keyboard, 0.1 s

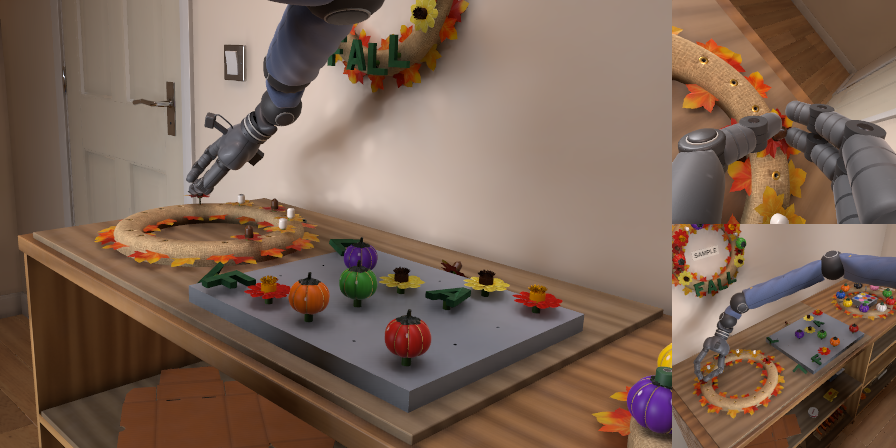R -273 280 1451, -66 64 38, 10 -42 90, 3, tips 0 -14 175, 15 11 177, -15 12 178. Camera 372, 1 24 97, 100 -3 0

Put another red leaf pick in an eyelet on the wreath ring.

> d2 f4 i1 j2 x3
